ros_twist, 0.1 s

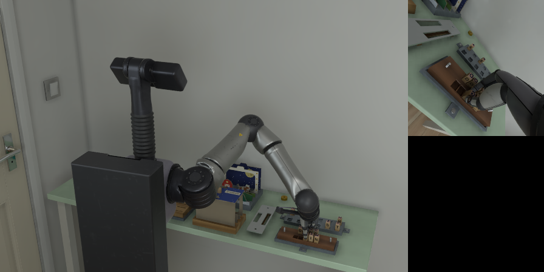R 291 -460 44, 0 0 -100, 100 -10 0, 3, tips 13 28 105, 13 49 106, 6 38 54, -8 35 48. Base. Camera -1073 -601 917, 87 32 -36, 34 -94 -1

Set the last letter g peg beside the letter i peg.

twist: {linear: {x: 0.000, y: 0.000, z: 0.000}, angular: {x: 0.00, y: 0.00, z: 0.00}}
gripper: {position: 0.001}
thumb: {thumb_x: -0.009, thumb_y: -0.102, thumb_z: 0.030}
index: {index_x: -0.015, index_y: 0.085, index_z: 0.029}
middle: {middle_x: 0.000, middle_y: 0.000, middle_z: 0.000}
ring: {ring_x: 0.000, ring_y: 0.000, ring_z: 0.000}
cmd_vel: {linear: {x: 0.000, y: 0.000}, angular: {z: 0.00}}
